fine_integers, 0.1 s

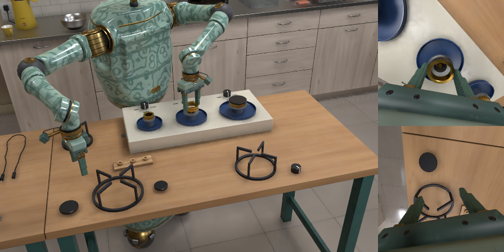R 397 -601 143, -1 1 -100, -96 26 1, 81. L 410 -42 130, -1 -1 -100, -11 -99 1, 58. Base. Camera 1394 -1133 947, -57 62 -53, 75 66 -4
39670,-60119,14279,19045,-24964,-180,8111,40954,-4162,13013,31311,-1709,-103,5757,0,0,0

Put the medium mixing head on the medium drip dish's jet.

40024,-64867,11830,19141,-24902,-51,8111,40954,-4169,13051,31315,-1710,-112,4603,0,-13,3
